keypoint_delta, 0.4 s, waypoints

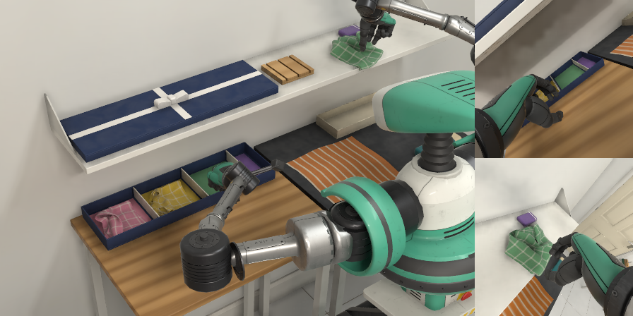R 360 943 1779, -8 99 12, 60 -5 80, 34, tips 15 22 124, 24 71 125, 6 71 125, -10 40 66, -22 39 60. L -17 1196 1436, 0 97 24, 40 22 -89, 32, tips 15 -23 124, 23 -70 125, 6 -70 125, -10 -40 66, -21 -39 60. Base. Camera 2119, 0 60 80, 100 0 0

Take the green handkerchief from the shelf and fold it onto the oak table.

R496499497503499504498499497t500500500i500500500m500500500r500500500l500500500 L497501498500500500500500500t500499500i500500500m500501500r500500500l501500500 B500501500
